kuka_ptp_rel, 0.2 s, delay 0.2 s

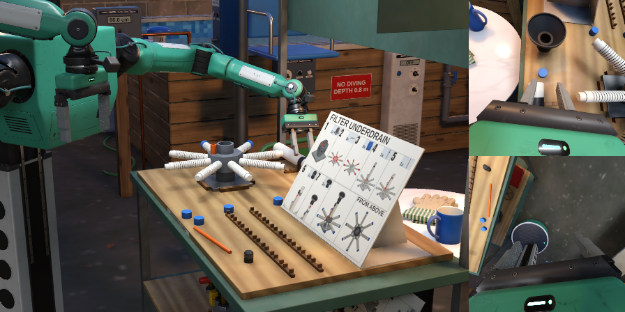R joints -17 128 25 118 -57 76 -142, 460 -349 355, 0 0 -100, 0 -100 0, 110. L joints 35 81 -48 86 -64 55 -59, 569 544 97, 37 -47 -80, -75 -66 3, 40. Torso joints 697. Base. Camera 1386 -1408 698, -46 84 -28, 88 48 -1

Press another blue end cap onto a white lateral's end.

R: PTP_REL {A1 -0.06, A2 0.08, A3 0.05, A4 -0.03, A5 0.04, A6 -0.02, A7 0.02}
L: PTP_REL {A1 0.05, A2 -1.24, A3 0.24, A4 -1.94, A5 0.78, A6 1.15, A7 -2.67}
